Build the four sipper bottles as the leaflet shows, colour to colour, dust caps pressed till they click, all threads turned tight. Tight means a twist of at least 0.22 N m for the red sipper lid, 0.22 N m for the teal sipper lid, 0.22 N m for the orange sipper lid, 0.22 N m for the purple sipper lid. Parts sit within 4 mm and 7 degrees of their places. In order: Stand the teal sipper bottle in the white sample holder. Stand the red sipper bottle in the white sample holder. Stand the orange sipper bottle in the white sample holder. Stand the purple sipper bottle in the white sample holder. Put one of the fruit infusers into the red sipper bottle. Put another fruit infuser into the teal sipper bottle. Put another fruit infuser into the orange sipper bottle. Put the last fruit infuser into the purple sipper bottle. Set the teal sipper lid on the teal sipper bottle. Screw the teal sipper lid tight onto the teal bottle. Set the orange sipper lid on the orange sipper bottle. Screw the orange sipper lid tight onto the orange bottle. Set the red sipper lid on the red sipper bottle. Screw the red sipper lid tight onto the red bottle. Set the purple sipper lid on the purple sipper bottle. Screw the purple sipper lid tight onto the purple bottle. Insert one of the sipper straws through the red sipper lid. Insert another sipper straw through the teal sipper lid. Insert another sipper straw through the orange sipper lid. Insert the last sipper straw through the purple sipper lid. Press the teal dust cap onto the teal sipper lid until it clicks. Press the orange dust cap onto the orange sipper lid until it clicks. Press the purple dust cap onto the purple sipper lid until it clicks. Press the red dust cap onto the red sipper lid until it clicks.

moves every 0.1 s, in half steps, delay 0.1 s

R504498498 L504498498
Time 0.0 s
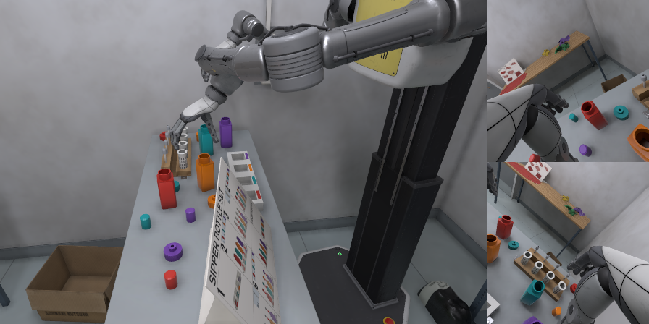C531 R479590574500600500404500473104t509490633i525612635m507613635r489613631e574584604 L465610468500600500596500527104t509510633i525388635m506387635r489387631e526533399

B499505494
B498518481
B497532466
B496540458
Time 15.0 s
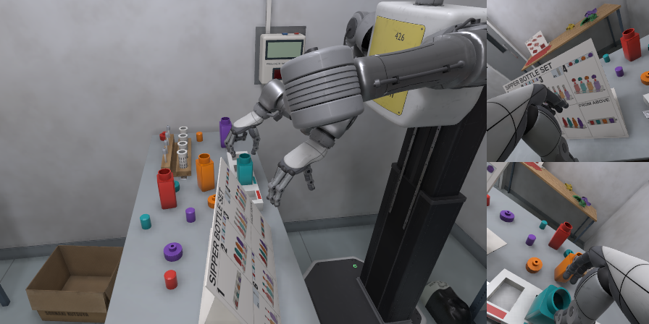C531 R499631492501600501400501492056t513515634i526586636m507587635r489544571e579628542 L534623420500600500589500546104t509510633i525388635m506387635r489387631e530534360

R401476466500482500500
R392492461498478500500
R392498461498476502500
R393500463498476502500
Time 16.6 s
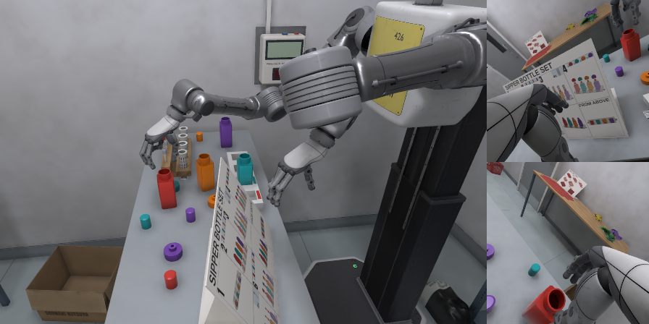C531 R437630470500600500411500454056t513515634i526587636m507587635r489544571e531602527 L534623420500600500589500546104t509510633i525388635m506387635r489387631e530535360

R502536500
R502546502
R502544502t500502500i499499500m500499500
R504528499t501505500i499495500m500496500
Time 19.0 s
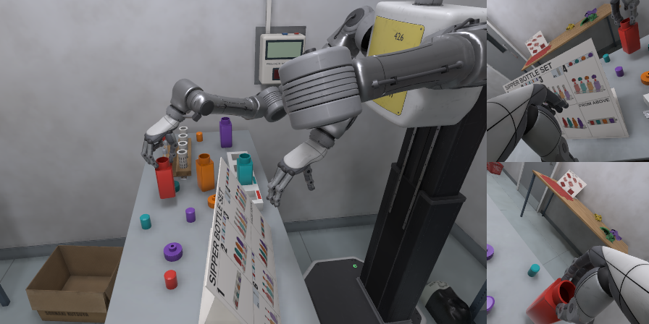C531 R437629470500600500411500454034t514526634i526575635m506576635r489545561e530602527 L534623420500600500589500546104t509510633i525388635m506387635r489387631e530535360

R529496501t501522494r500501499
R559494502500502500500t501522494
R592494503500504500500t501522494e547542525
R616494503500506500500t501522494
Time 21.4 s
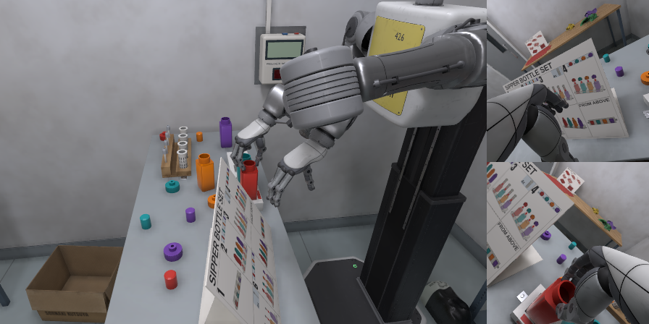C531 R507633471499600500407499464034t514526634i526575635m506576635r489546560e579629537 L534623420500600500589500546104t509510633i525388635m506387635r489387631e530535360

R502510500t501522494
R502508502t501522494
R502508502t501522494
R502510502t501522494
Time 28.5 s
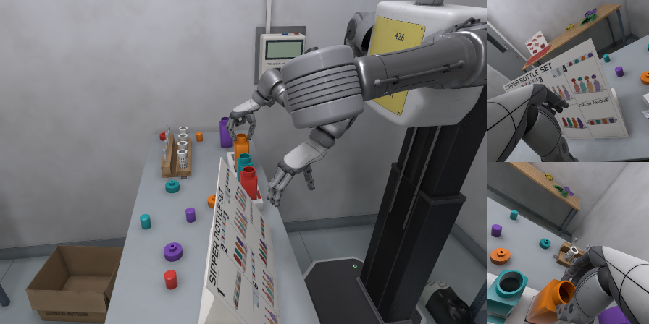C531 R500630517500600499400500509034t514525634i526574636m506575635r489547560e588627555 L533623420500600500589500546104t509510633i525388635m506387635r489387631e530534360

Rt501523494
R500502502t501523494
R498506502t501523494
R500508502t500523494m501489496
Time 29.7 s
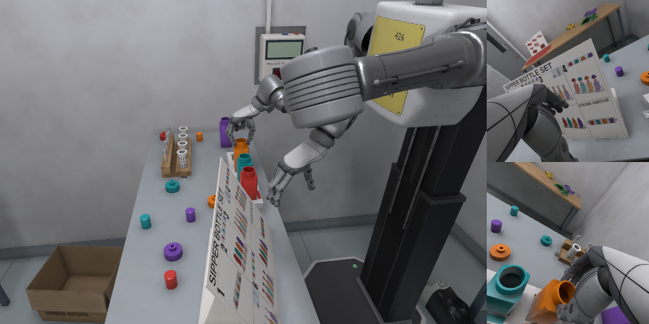C531 R500636517500600499400500509034t514525634i526574635m507575635r489547560e592627555 L534623420500600500589500546104t509510633i525388635m506387635r489387631e530534360

R504508499t500523494
R502510500502500502500t500523494
R502510500t500523494
R502508500500500500500t500514497i499493498m500493498
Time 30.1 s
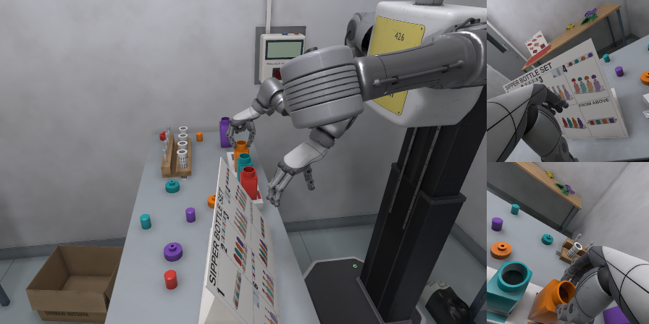C531 R500638517499600500400499509034t514525634i526574635m507575635r489547560e593627555 L534623420500600500589500546104t509510633i525388635m506387635r489387631e530534360

R502502500t500502500i500499500m500499500
R502496500t500499500i500501500m500501500
hold
Rt500500499i500501500m500501500
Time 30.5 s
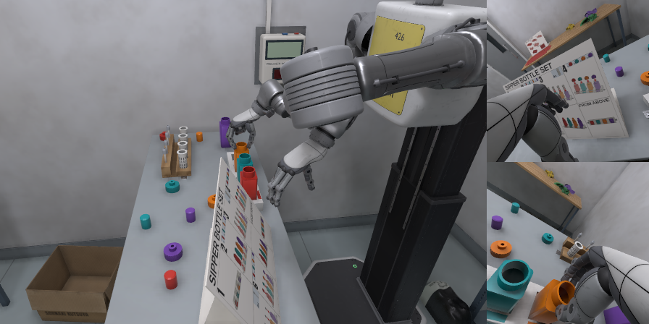C531 R500639517500600500400499509037t514523634i526575636m507577636r489547560e593627555 L534623420500600500589500546104t509510633i525388635m506387635r489387631e530534360

R502498500t500500499i500501500m500501500
Rt499497500i500504500m500504500
Rt499494500i499509499m500507499r500498504
Rt499495501i499507500m500505500r500499505
Rt500498500i499504500r500499506
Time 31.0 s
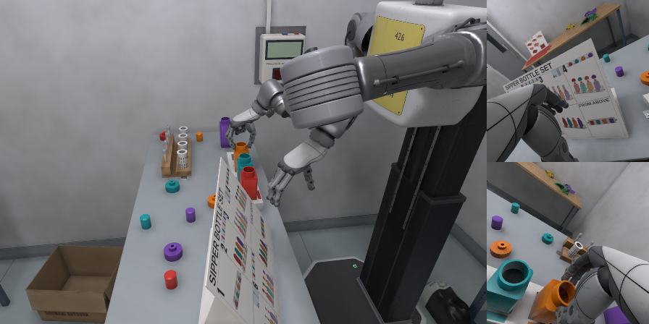C531 R500639517499600500400499509047t513519634i526582635m507582635r489546562e593627555 L534623420500600500589500546104t509510633i525388635m506387635r489387631e530534360

R501494504i500501500m499501500r500499506
R497476519t500497500i500503500m499504500
R490462540500498500500r500498504
R481470578m500503500
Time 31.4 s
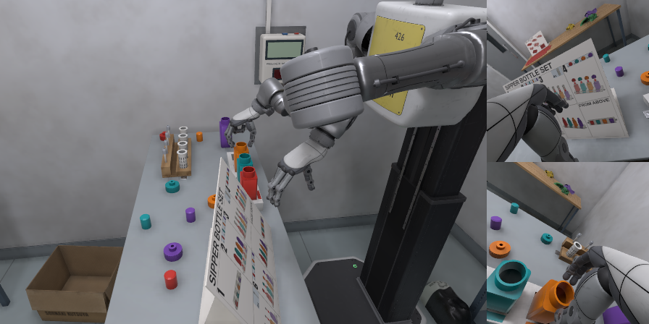C531 R499636519499600500400499508053t513516634i526585635m507585635r489545569e591626558 L534623420500600500589500546104t509510633i525388635m506387635r489387631e530534360

R472482612500498500500t500499500r500499502e496468574
R468488625500498500500e501462579
R468490625500498500500
R470490623
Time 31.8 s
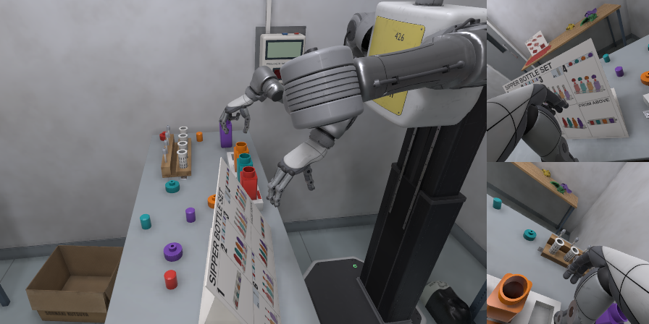C531 R493632543500600500400500506056t513515634i526587635m507587635r489543571e592619574 L534623420500600500589500546104t509510633i525388635m506387635r489387631e530534360

R470490623500498502500
R470490623
R471492616
R475492595502500500500
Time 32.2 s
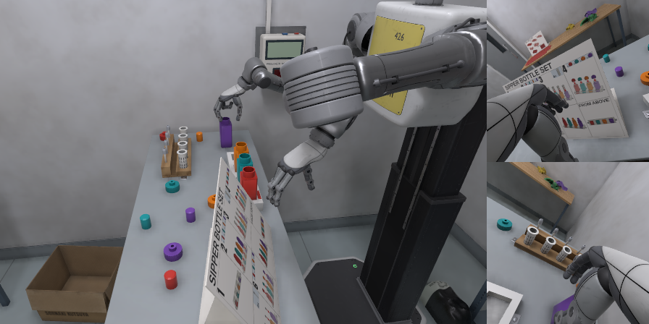C531 R485631570500600499400500505056t513515634i526587635m507587635r489543571e592610586 L534623420500600500589500546104t509510633i525388635m506387635r489387631e530534360

R483494568
R493494534
R501496508500500502500
R504498497
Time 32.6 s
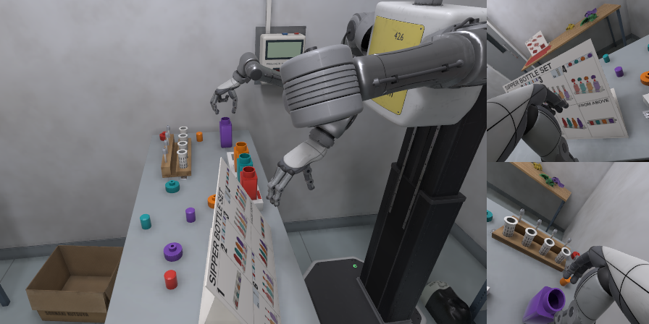C531 R482630583501600500400501505056t513515634i526587635m507587635r489543571e591606590 L533623420500600500589500546104t509510633i525388635m506387635r489387631e530534360

hold
hold
hold
R501498496
hold
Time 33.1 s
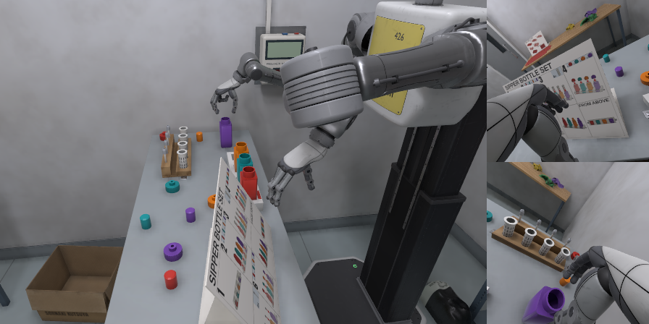C531 R482630583500600500400500505056t513515634i526587635m507587635r489543571e591606590 L534623420500600500589500546104t509510633i525388635m506387635r489387631e530534360

hold
R502502498
R502520498
R502536498
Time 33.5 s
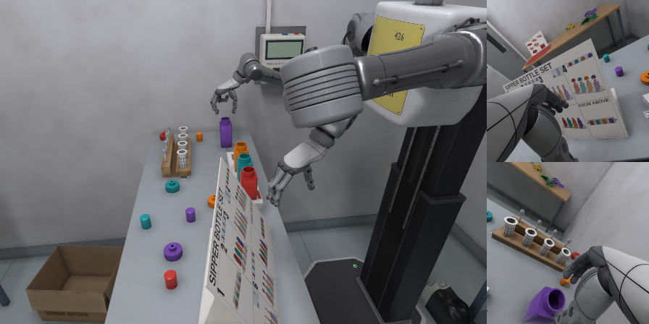C531 R482631583500600500400500504056t513515634i526587635m507587635r489543571e591607589 L534623420500600500589500546104t509510633i525388635m506387635r489387631e530534360

R502542500
R502540500t500502500i500498500m500498500
R504526497t501505500i500495500m500495500
R504508497
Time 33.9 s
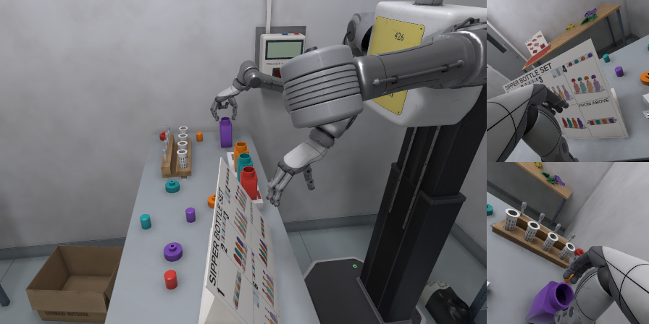C531 R482640583501600499400501504055t513515634i526586635m507586635r489543571e592610586 L534623420500600500589500546104t509510633i525388635m506387635r489387631e530534360

Rt501505500i500495500m500495500
Rt501504500i500495500m500495500
R502498500t501504500i500495500m500495500
Rt501504500i500495500m500495500
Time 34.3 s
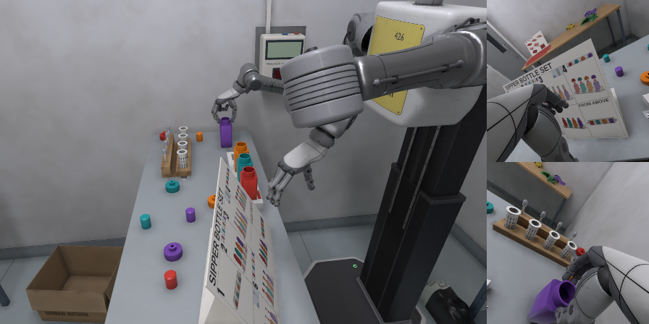C531 R482641582500600500400500504042t514521634i526579635m507580635r489543571e593610586 L534623420500600500589500546104t509510633i525388635m506387635r489387631e530534360

Rt501504500i500495500m500495500
Rt500499500i500495500m500495500
Rt500504499i500498499m500499499
R504496499t501513497i499495498m500496498r500500498
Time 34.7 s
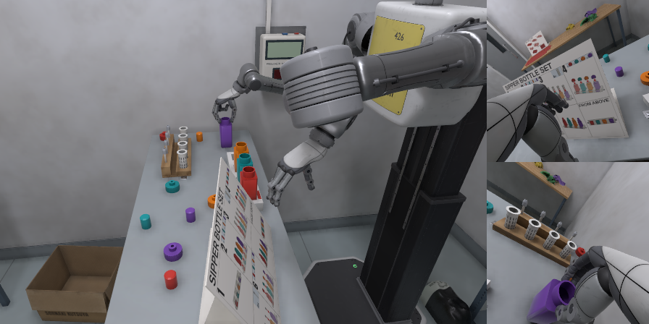C531 R482641583500600500400500505037t514521634i526575636m507575636r489543571e593610586 L534623420500600500589500546104t509510633i525388635m506387635r489387631e530534360

Rt502524495i499492498m500493497r500500497
Rt502524494i499490498m500490497r500500497
R502496498t502522495i499488498r500500497
Rt502522494i498487497m500488496r500500497
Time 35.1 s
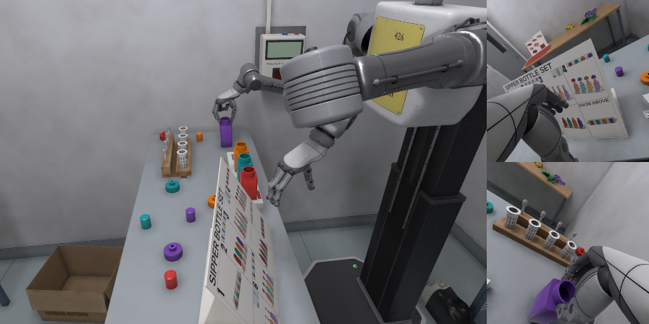C531 R482641583500600500400500504034t514526634i526575635m507576635r489543568e593610586 L534623420500600500589500546104t509510633i525388635m506387635r489387631e530534360

R502484498t502522494r500500497
R502462498t502522494r500500497
R502448500t502522494r500501497
R504446497t502522494r500501497
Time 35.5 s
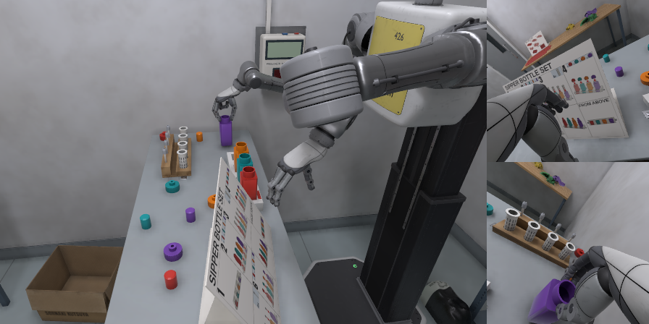C531 R482636583500600500400500505034t514525634i526575636m507575635r489543565e592608588 L534623420500600500589500546104t509510633i525388635m506387635r489387631e530534360

R504458497t502522494r500501497
Rt502522494m499489497r500501498
R502494498t502522494
Rt502522494r500502499
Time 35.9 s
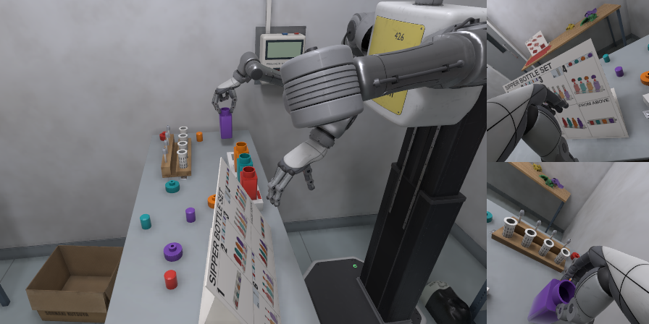C531 R482629583500600500400500505034t514525634i526575636m506575635r489545561e591606590 L534623420500600500589500546104t509510633i525388635m506387635r489387631e530534360

Rt502522494
R506496487t502522494
R514494465t501522494
R524494437500502500500t501522494
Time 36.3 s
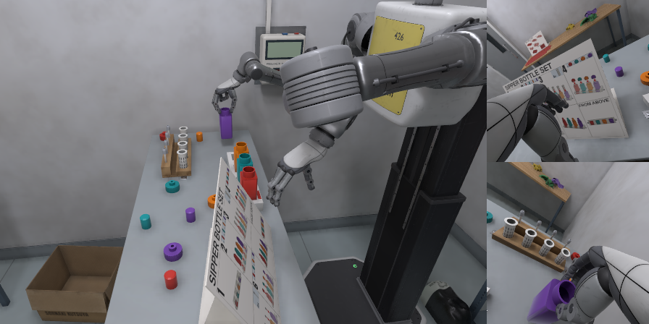C531 R483629581500600500400500504034t514525634i526575636m506575635r489547560e591607589 L534623420500600500589500546104t509510633i525388635m506387635r489387631e530534360

R530492414500504500500t501522494
R536492401498504500500t501522494
R538492396498504500500t501522494
R538494396498504500500t501522494
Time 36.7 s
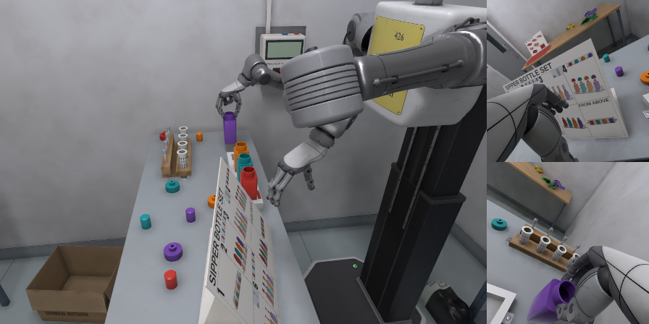C531 R489628562500600499400500507034t514525634i526575636m506575635r489547560e593614581 L534623420500600500589500546104t509510633i525388635m506387635r489387631e530534360

R538496398498504500500t501522494
R532504414498504498500t501522494
R522516438t501522494
R513516465t501522494
